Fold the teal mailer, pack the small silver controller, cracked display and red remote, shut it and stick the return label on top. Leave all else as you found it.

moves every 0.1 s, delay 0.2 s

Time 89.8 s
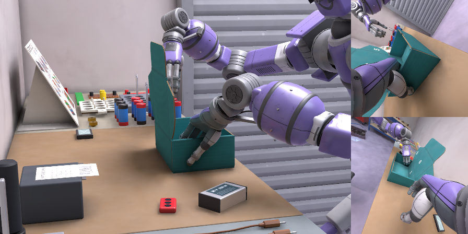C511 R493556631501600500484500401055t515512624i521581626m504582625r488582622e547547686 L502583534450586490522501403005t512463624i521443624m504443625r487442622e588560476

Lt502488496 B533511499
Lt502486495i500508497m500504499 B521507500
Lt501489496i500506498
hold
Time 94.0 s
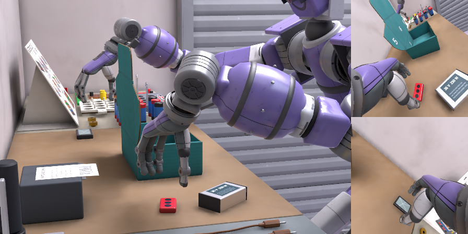C511 R438563625501600500404501472066t515506624i521587626m504587625r487588622e521547662 L496573482500600500560500420073t515497625i521410625m504410625r487409621e577547461

R480528501
R488518501
R496506500
hold
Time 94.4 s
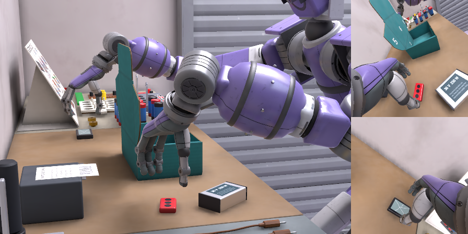C511 R430573626501600500403501477066t515506624i521587626m504587625r487588622e519549657 L496573482500600500560500420073t515497625i521410625m504410625r487409621e577547461

hold
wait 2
R501500501
R501499501
R501499501
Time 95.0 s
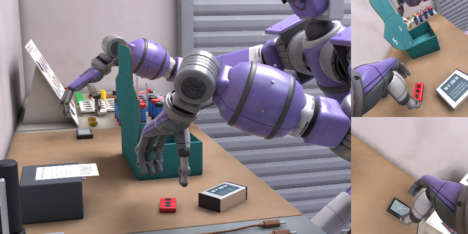C511 R430573626500600500403500477066t515506624i521587626m504587625r487588622e519549657 L496573482500600500560500420073t515497625i521410625m504410625r487409621e577547461

hold
hold
hold
R500514500 L500504500500517500500
R501528499 L500508499500533500500
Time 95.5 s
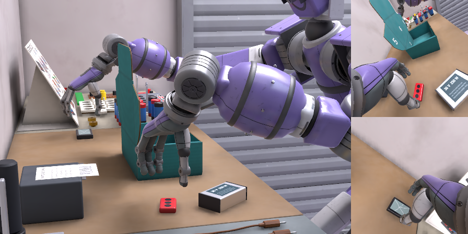C511 R430573626500600500403500477066t515506624i521587626m504587625r487588622e519549658 L496573482500600500560500420073t515497625i521410625m504410625r487409621e577547461

R500531500 L499511500500540500500
R499524500e504507502 L500513500500538500500
R500516500 L500517500500526500500
R501508500 L500521500499511500500
